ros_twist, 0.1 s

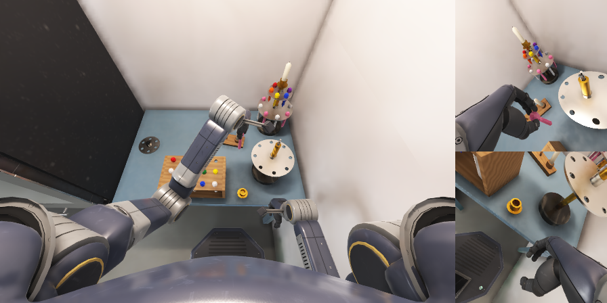R 213 -191 63, -42 1 -91, 91 0 -42, 41, tips 15 19 124, 24 75 126, 7 74 125, -10 40 66, -22 39 60. L 481 -53 288, 0 0 -100, -94 34 0, 14, tips 15 -31 124, 24 -59 125, 7 -60 125, -10 -43 56, -22 -41 51. Base. Head 0 59. Camera 100 -1 786, 52 0 -86, 0 -100 0

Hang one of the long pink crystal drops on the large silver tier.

right_twist: {linear: {x: 0.000, y: 0.000, z: 0.000}, angular: {x: 0.00, y: 0.00, z: 0.00}}
right_gripper: {position: 0.041}
right_thumb: {thumb_x: 0.000, thumb_y: 0.000, thumb_z: 0.000}
right_index: {index_x: 0.000, index_y: 0.000, index_z: 0.000}
right_middle: {middle_x: 0.000, middle_y: 0.000, middle_z: 0.000}
right_ring: {ring_x: 0.000, ring_y: 0.000, ring_z: 0.000}
right_little: {little_x: 0.000, little_y: 0.000, little_z: 0.000}
left_twist: {linear: {x: 0.067, y: -0.224, z: 0.002}, angular: {x: 0.00, y: 0.00, z: 0.00}}
left_gripper: {position: 0.000}
left_thumb: {thumb_x: 0.000, thumb_y: 0.000, thumb_z: 0.000}
left_index: {index_x: 0.000, index_y: 0.000, index_z: 0.000}
left_middle: {middle_x: 0.000, middle_y: 0.000, middle_z: 0.000}
left_ring: {ring_x: 0.000, ring_y: 0.000, ring_z: 0.000}
left_little: {little_x: 0.000, little_y: 0.000, little_z: 0.000}
cmd_vel: {linear: {x: 0.000, y: 0.000}, angular: {z: 0.00}}
head: {pan: 0.00, tilt: 0.00}
